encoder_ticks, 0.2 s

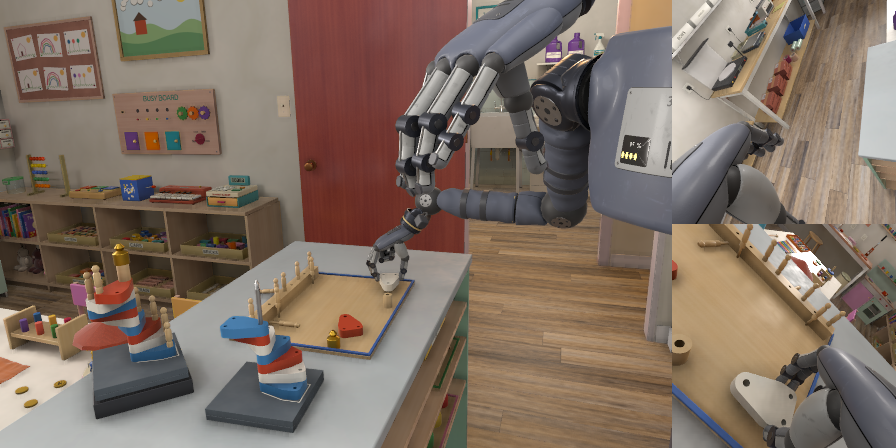R joints -31 25 55 93 52 -57 -21, 234 -650 39, 0 0 -100, 88 -48 0, 43, tips 14 17 124, 24 76 125, 6 76 125, -10 40 61, -21 40 56. L joints 97 47 -67 114 72 -98 61, 520 178 465, 0 0 -100, -100 0 0, 96, tips 15 12 123, 21 -106 124, 4 -106 125, -13 -107 122, -28 -104 102. Torso joints 794. Base. Camera 760 546 541, -30 -92 -26, -95 32 -5
1690,2336,2671,3101,2640,1403,1809,43,14,17,124,24,76,125,6,76,125,-10,40,61,-21,40,56,3152,2583,1287,3341,2865,932,2745,96,15,12,123,21,-106,124,4,-106,125,-13,-107,122,-28,-104,102,794,0,0,2048

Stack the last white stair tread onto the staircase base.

1678,2361,2676,3171,2649,1347,1843,29,19,61,108,22,52,119,5,54,118,-10,40,59,-21,40,54,3152,2583,1287,3340,2865,932,2744,96,15,12,123,21,-106,124,4,-106,125,-13,-107,122,-28,-104,102,794,0,0,2048
